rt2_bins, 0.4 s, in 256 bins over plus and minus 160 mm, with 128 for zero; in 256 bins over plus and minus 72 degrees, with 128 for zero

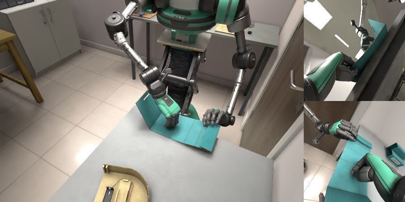R 517 110 816, -4 -5 -100, 25 97 -6, 0, tips 10 48 122, 19 46 123, 3 53 123, -13 51 122, -27 53 109. L 488 265 814, 99 -12 6, 10 45 -89, 2, tips 17 -50 121, 20 -64 125, 4 -70 125, -12 -66 121, -27 -66 109. Base. Camera 1034 247 1405, -68 -29 -67, -40 92 1

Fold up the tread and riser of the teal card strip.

0 128 128 128 128 128 128 254 128 128 128 128 128 128 128 128 128 128 128 128 128 128 128 128 124 140 156 126 127 255 128 126 126 128 128 128 128 128 128 128 129 128 128 128 128 128 128 128
